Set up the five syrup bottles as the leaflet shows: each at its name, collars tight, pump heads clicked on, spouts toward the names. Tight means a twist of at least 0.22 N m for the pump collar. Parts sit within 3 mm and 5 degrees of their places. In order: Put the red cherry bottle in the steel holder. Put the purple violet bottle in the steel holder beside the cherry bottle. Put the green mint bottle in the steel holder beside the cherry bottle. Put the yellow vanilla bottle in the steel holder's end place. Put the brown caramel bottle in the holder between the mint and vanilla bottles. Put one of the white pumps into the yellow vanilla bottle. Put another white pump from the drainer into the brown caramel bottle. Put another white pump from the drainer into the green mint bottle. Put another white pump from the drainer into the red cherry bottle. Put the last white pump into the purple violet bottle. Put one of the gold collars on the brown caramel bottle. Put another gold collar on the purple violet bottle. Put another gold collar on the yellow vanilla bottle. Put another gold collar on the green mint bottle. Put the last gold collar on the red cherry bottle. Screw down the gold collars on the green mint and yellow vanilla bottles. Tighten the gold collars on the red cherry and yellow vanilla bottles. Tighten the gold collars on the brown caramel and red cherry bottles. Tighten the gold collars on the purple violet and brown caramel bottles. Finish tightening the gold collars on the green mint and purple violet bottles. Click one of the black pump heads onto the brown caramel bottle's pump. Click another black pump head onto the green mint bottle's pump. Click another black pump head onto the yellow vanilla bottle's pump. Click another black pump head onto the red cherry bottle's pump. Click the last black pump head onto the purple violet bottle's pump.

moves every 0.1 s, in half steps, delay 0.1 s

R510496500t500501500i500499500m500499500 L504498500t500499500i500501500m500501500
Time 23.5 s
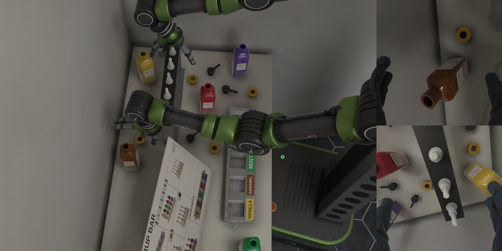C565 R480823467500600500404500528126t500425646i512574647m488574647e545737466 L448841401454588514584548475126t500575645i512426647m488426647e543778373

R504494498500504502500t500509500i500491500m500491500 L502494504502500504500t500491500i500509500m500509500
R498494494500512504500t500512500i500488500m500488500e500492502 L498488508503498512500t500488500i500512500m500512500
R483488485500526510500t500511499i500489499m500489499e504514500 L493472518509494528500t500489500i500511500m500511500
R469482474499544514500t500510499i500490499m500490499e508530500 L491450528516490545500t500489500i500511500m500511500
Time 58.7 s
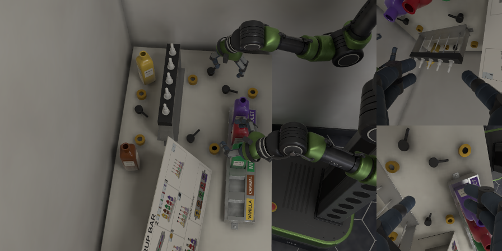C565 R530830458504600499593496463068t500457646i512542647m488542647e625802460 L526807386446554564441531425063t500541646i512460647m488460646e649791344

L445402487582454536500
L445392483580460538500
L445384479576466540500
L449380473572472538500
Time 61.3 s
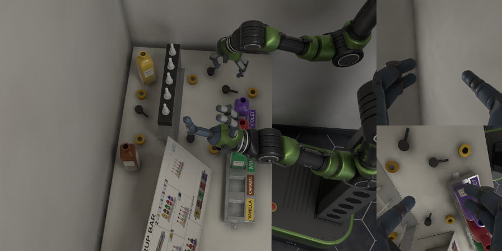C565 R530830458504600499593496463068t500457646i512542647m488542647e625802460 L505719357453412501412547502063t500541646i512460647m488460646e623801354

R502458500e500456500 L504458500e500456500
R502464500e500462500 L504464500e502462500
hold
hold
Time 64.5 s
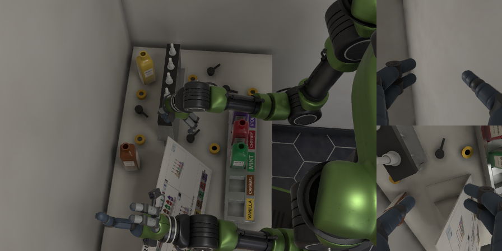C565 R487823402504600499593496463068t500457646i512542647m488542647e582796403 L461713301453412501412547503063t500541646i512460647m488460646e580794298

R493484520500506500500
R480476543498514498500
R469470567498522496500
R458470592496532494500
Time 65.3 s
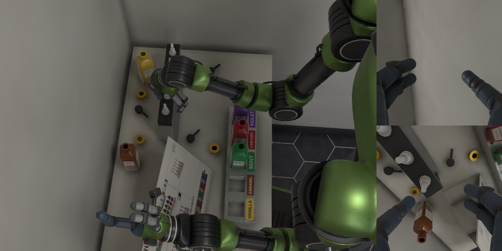C565 R477817424509599492579488440068t500457646i512542647m488542647e563792409 L461713302453412501412547503063t500541646i512460647m488460646e580794298

R448506624496538494500
R450512624500534498500
R450516622504530502500
R450520622508526506500
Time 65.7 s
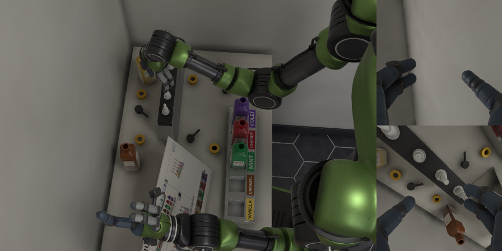C565 R468819445511599488564484425068t500457646i512542647m488542647e551786417 L461713302453412501412547503063t500541646i512460647m488460646e580794298

R451522620512524509500
R453528620514520511500
R453532616514518511500
R457538606512514509500
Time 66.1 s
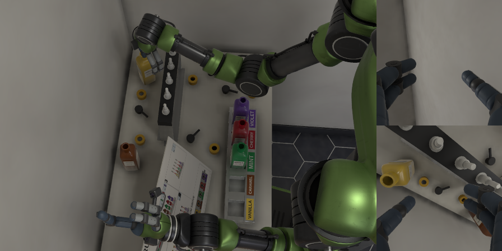C565 R459823466506599492554490416068t500457646i512542647m488542647e544780424 L461713302453412501412547503063t500541646i512460647m488460646e580794298

R462538592510510506500
R473536569508508504500
R482528543
R493518520
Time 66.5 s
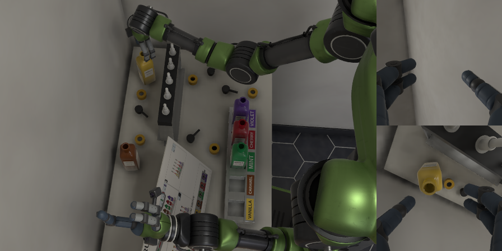C565 R453829481503600496548495413068t500457646i512542647m488542647e538774431 L461713302453412501412547503063t500541646i512460647m488460646e580794298

hold
hold
hold
hold
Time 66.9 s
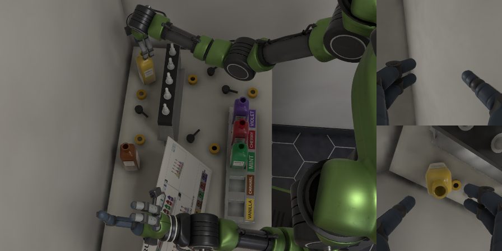C565 R452831483502600497548496412068t500457646i512542647m488542647e537774431 L462713302453412501412547503063t500541646i512460647m488460646e580794298

R500498498
R500502498
R500512496
R500528494500500502500
R500544494
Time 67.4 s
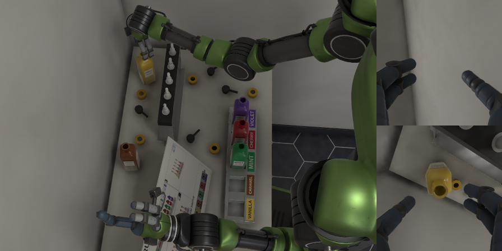C565 R452832482502600497548496412068t500457646i512542647m488542647e537774431 L461713302453412501412547503063t500541646i512460647m488460646e580794298

R500558494
R500564496
R500566498
R502566500
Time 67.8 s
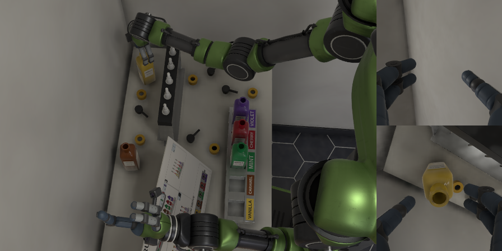C565 R451842482501600497548496412068t500457646i512542647m488542647e536773431 L462713302453412501412547503063t500541646i512460647m488460646e580794298

R502558500
R504548498
R504530498
R502514498
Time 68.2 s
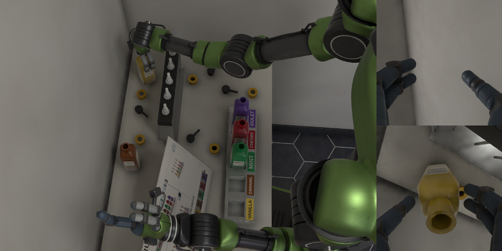C565 R451852482501600497548496412068t500457646i512542647m488542647e534771432 L461713302453412501412547503063t500541646i512460647m488460646e580794298

hold
hold
hold
Rt500504500i500496500m500496500
Rt500505500i500495500m500495500
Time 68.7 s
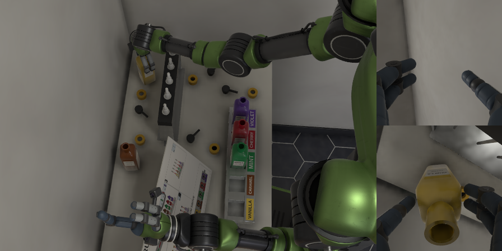C565 R451853482501600497548497412066t500458646i512541647m488541647e534770432 L462713302453412501412547503063t500541646i512460647m488460646e580794298

Rt500505500i500495500m500495500
Rt500505500i500495500m500495500
Rt500505500i500495500m500495500
Rt500505500i500495500m500495500
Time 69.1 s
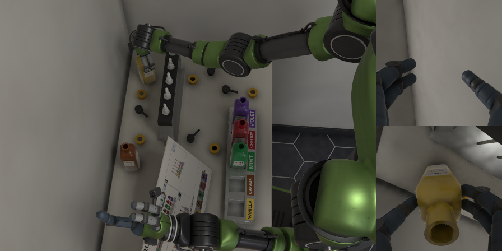C565 R451853482501600497548497412053t500465646i512535647m488535647e534770432 L462713302453412501412547503063t500541646i512460647m488460646e580794298

Rt500505500i500495500m500495500
Rt500505499i500496499
Rt500516496i500488498m500489498
Rt500525492i500481495m500481495
R502496498t500528490i500478494m500479494
R502484498t500528490i500477494m500477494
R504466498t500527491
R502434496
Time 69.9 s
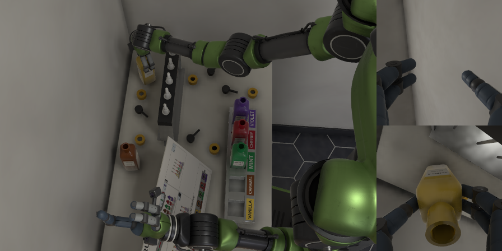C565 R452853482501600497548496412048t500468645i512534647m488533647e534771432 L461713302453412501412547503063t500541646i512460647m488460646e580794298

R502402490
R505374476502498500500
R510362462502496500500
R512362447
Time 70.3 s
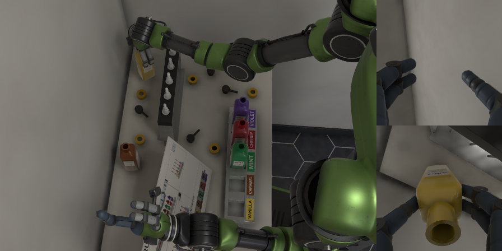C565 R452838480501600497548497413048t500468645i512534647m488533647e539776428 L461713302453412501412547503063t500541646i512460647m488460646e580794298

R515366435500496500500
R516376421500496500500
R518382413500496500500
R518390403500494500500
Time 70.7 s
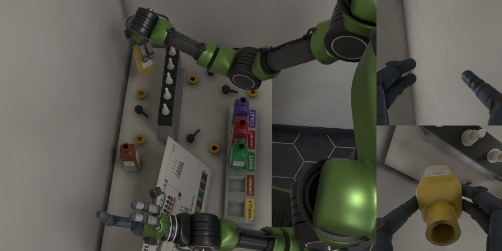C565 R454817469500600498550498414048t500468645i512534647m488533647e542779423 L461713302453412501412547503063t500541646i512460647m488460646e580794298

R523394397500494500500
R527404391500492500500
R533412387502492500500
R543424384502492500500
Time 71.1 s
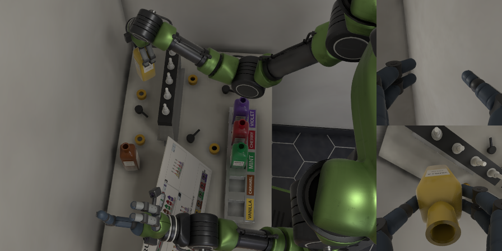C565 R458800452500600499554499416048t500468645i512534647m488533647e543782417 L461713302453412501412547503063t500541646i512460647m488460646e580794298

R553438380500492498500
R565454381500490498500
R575472381500490498500
R585488386500490500500
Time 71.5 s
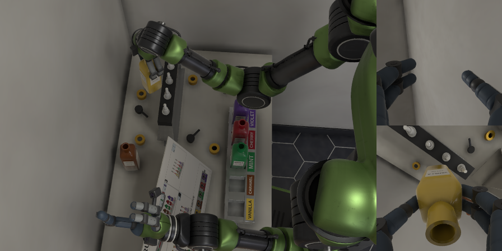C565 R466791433500600500558500419048t500468645i512534647m488533647e548785409 L461713302453412501412547503063t500541646i512460647m488460646e580794298

R591504390500488500500
R597520396500488500500
R601532402498488498500
R602542409498486498500
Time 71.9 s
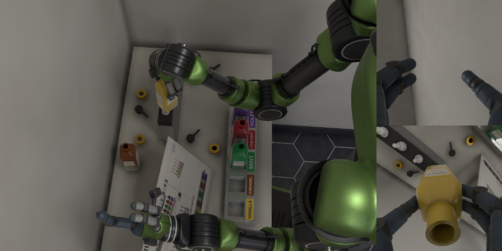C565 R481792414499600500563501423048t500468645i512534647m488533647e562791402 L461713301453412501412547503063t500541646i512460647m488460646e580794298

R602546411498484498500
R600548408498480498500
R596546406498476498500
R595546402498472498500
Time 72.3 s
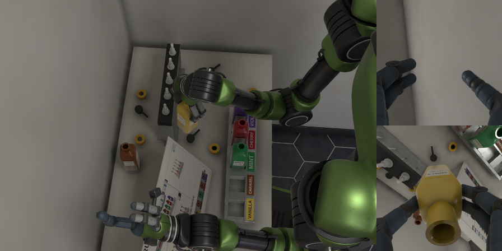C565 R498800399500600500570500429048t500468645i512534647m488533647e581796401 L461713302453412501412547503063t500541646i512460647m488460646e580794298

R591546400498468498500
R587544396498464498500
R583542392498462498500
R577540387498458498500
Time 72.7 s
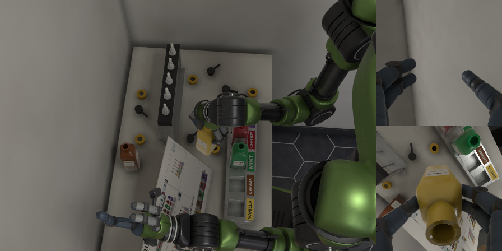C565 R513808382501600499582499443048t500468645i512534647m488533647e595796406 L461713301453412501412547503063t500541646i512460647m488460646e580794298

R573540385498456498500
R569544383498454498500
R565550383498454498500
R559562389498456498500
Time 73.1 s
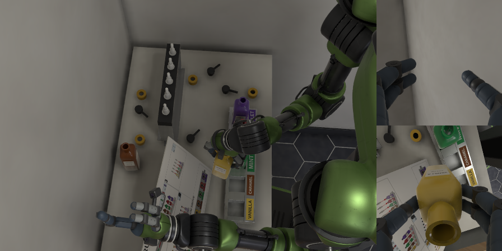C565 R525816363502600500594498466048t500468645i512534647m488533647e598796410 L461713301453412501412547503063t500541646i512460647m488460646e579794298

R555576396498460498500
R544590418498468498500
R533594439498476498500
R520580465
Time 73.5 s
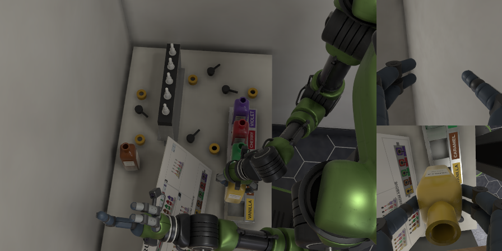C565 R533829347503600500599497487048t500468645i512534647m488533647e598796412 L461713301453412501412547503063t500541646i512460647m488460646e580794298

R511558482
R504532494498498500500
hold
hold
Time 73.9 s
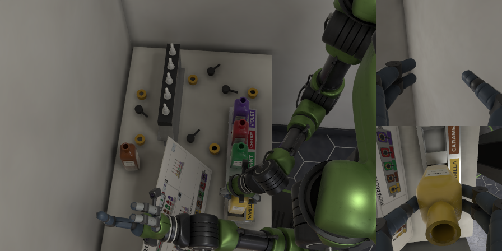C565 R535839344503600500600497491048t500468645i512534647m488533647e598796413 L461713301453412501412547503063t500541646i512460647m488460646e580794298

hold
hold
R502504498
R504512498
R504520498
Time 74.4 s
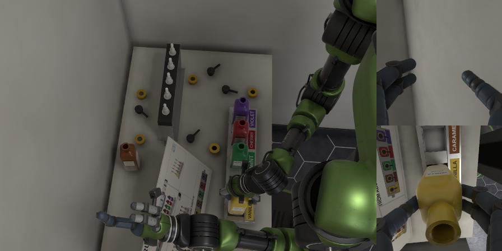C565 R535840343503600500600497491048t500468645i512534647m488533647e598796413 L461713301453412501412547503063t500541646i512460647m488460646e580794298

R504524500
R502526500
R500528500
R500530502
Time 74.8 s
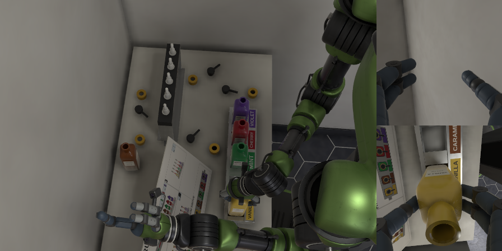C565 R535845343503600500600497491048t500468645i512534647m488533647e598796413 L461713301453412501412547503063t500541646i512460647m488460646e580794298

R500530502498500498500
R500528502
R502524500
R502516500
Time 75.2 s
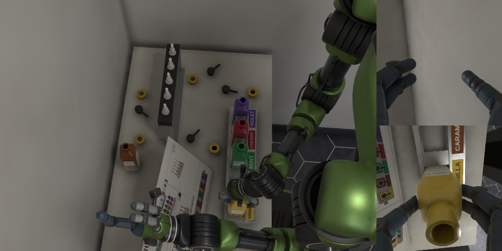C565 R535851343504600499600496491048t500468645i512534647m488533647e598796414 L461713301453412501412547503063t500541646i512460647m488460646e580794298

hold
hold
hold
R502500500t500514497i500488498m500488498
Rt500501500i500499500m500499500
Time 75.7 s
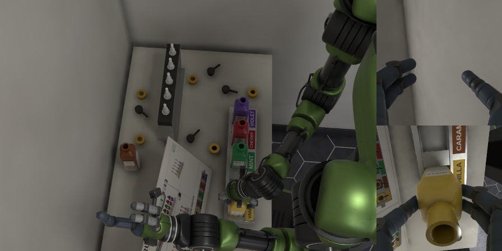C565 R535852343504600499600496491052t500466645i512535647m488535647e598796414 L462713301453412501412547503063t500541646i512460647m488460646e580794298

Rt500499500i500501500m500501500
Rt500498500i500502500m500502500
Rt500497500i500503500m500503500
Rt500494500i500505500m500505500
hold
Ri500502500m500502500
hold
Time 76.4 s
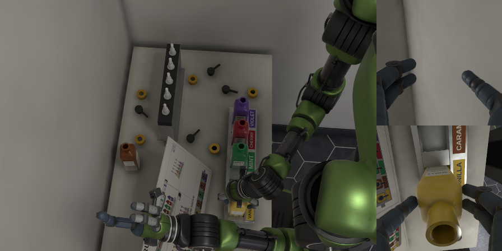C565 R535852343504600499600496491063t500460645i512540647m488539647e598796414 L461713301453412501412547503063t500541646i512460647m488460646e580794298

hold
R502492502
R502480500
R502456500
R502428500
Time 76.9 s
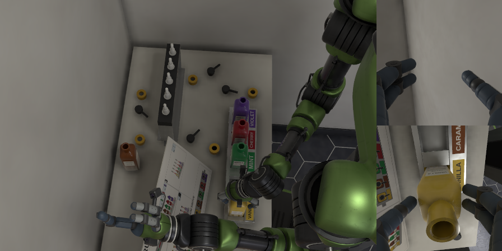C565 R535850343504600499600496491063t500460645i512540647m488539647e598796414 L462713301453412501412547503063t500541646i512460647m488460646e580794298

R496400502500504500500
R490382506500508500500
R471376513500518500500
R451380524498528498500
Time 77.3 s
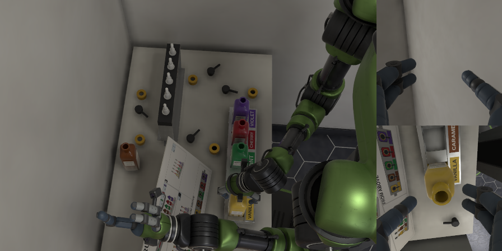C565 R533832344504600498599496487063t500460645i512540647m488539647e597796411 L462713301453412501412547503063t500541646i512460647m488460646e580794298

R428396533498540498500
R408418542496550498500
R394438549496556500500
R385452555494558504500
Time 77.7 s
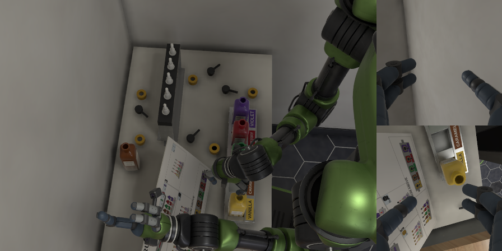C565 R519816350504600494592494462063t500460645i512540647m488539647e589796401 L462713301453412501412547503063t500541646i512460647m488460646e580794298

R383458559494556510500
R383464559491554514500
R383468561493552516500
R383472561493550516500
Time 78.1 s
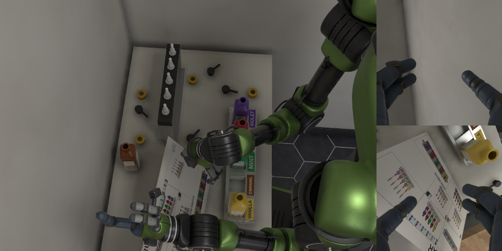C565 R498810360496599489576496435063t500460645i512540647m488539647e578795395 L461713301453412501412547503063t500541646i512460647m488460646e580794298

R381478561495550514500
R381486561496550510500
R381498561498550506500
R383510563498550504500
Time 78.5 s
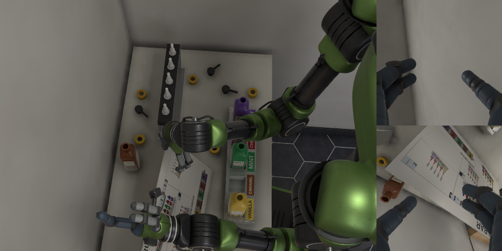C565 R478808370488599489554497416063t500460645i512540647m488539647e565791392 L461713301453412501412547503063t500541646i512460647m488460646e580794298

R385526561500552500500
R389542559500552494500
R393556557500550492500
R399568553502544494500
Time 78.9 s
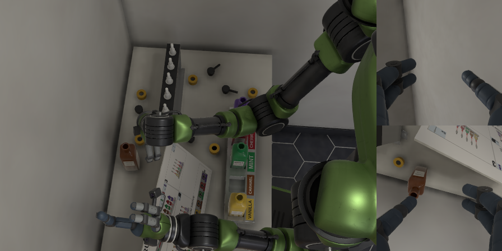C565 R458814380488599492527496404063t500460645i512540647m488539647e549785391 L461713301453412501412547503063t500541646i512460647m488460646e580794298

R410576550502538500500
R420578544502530502500
R440570533502522504500
R463554522
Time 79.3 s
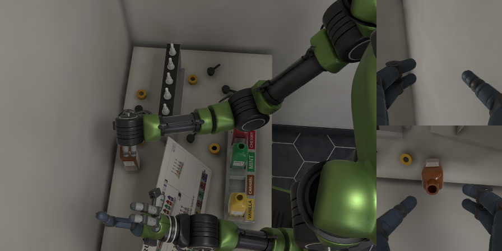C565 R443826388487599496508497400063t500460645i512540647m488539647e536777392 L461713301453412501412547503063t500541646i512460647m488460646e580794298

R483536511500506502500
R496518504
R500506500500502502500
hold
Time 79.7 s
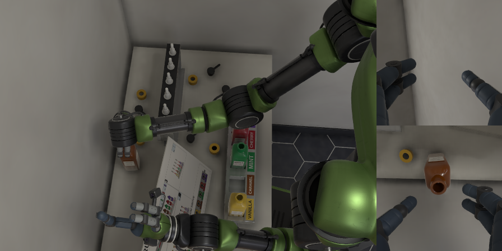C565 R441831389487599496505497400063t500460645i512540647m488539647e534775392 L461713301453412501412547503063t500541646i512460647m488460646e580794298

hold
hold
R502508500t500497501i500502500m500503500
R502518502498500500500
R502538502t500498500
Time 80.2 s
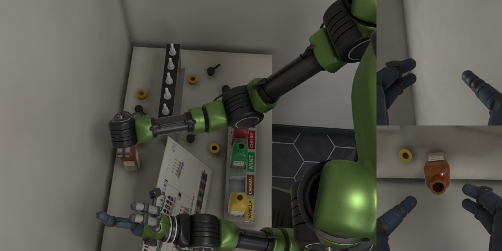C565 R441832389486599496505497400065t500458646i512540647m488541647e534775392 L461713301453412501412547503063t500541646i512460647m488460646e580794298

R502552502
R504562500
R504566500
R504566500
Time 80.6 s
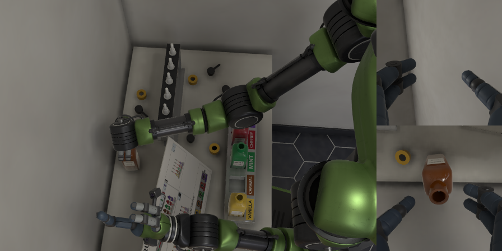C565 R441841389486599496504496400068t500457645i512541647m488542647e533775392 L461713301453412501412547503063t500541646i512460647m488460646e580794298

R502564502
R502554502
R502538502
R504520500
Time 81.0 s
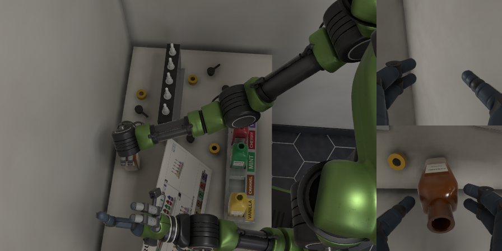C565 R441851389486599496504496400068t500457645i512541647m488542647e531772391 L461713301453412501412547503063t500541646i512460647m488460646e580794298

R504508500
hold
hold
hold
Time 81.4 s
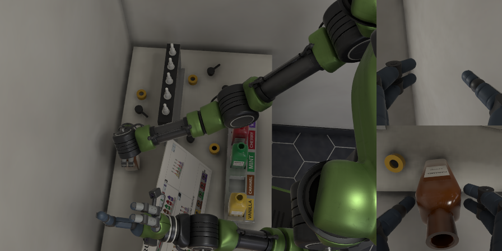C565 R441853389486599496505496400068t500457645i512541647m488542647e530772391 L461713301453412501412547503063t500541646i512460647m488460646e580794298

Rt500505500i500495500m500495500
hold
Rt500505500i500495500m500495500
Rt500505500i500495500m500495500
Rt500505500i500495500m500495500
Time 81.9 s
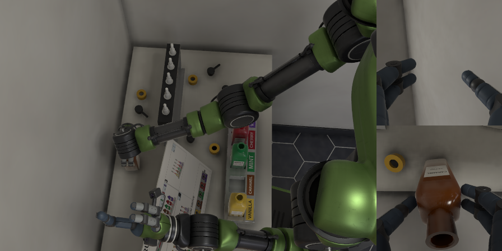C565 R441853389486599496505496400058t500462645i512537647m488537647e530772391 L461713301453412501412547503063t500541646i512460647m488460646e580794298

Rt500505500i500495500m500495500
Rt500499500i500499500m500495500
Rt500505499i500496499m500496499
Rt500516496i500488497m500489497
Rt500526492i500481495m500482495
R502490502t500528491i500479495m500479495
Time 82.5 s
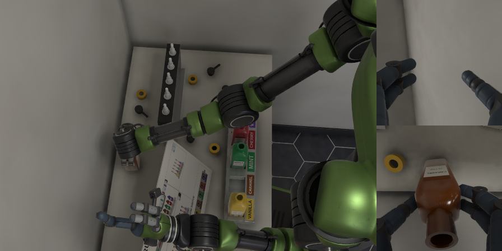C565 R441853389486599496504496400049t500466645i512533646m488533646e530772391 L461713301453412501412547503063t500541646i512460647m488460646e580794298

R502478502i500478495m500479495
R506450502
R510416502
R520384507500496500500
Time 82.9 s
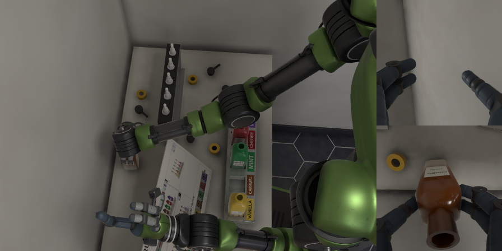C565 R441848389486599496504496400049t500467645i512533647m488533646e533774392 L461713301453412501412547503063t500541646i512460647m488460646e580794298

R530366511502488500500
R541360516502480500500
R553360518502472500500
R561362523502468500500
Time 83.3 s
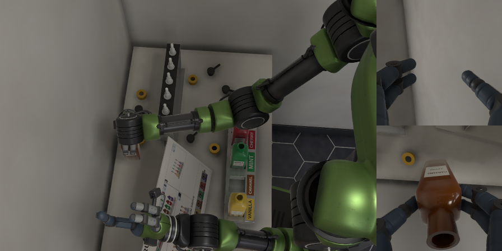C565 R447826391486599495514497401049t500467644i512533647m488533646e541781394 L461713301453412501412547503063t500541646i512460647m488460646e580794298

R565366525504464500500
R569370527504460500500
R573374527504458500500
R579376528504456500500
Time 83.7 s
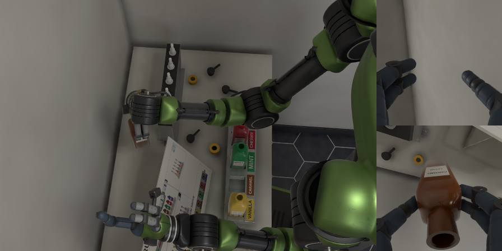C565 R457804395487599494535499406049t500467644i512533647m488533646e548785396 L461713301453412501412547503063t500541646i512460647m488460646e580794298

R585380526502456500500
R595388520502454500500
R606400513502454500500
R614428499502452500500
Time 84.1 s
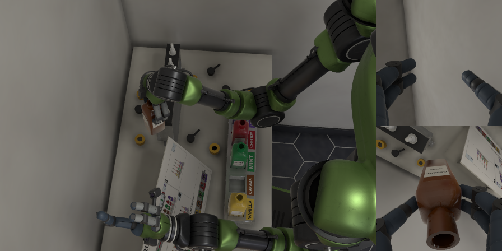C565 R472786399488599492558500418049t500467644i512533647m488533646e554788398 L461713302453412501412547503063t500541646i512460647m488460646e580794298

R619462483502452500500
R618504467500450500500
R612542453500448498500
R603568445498448498500
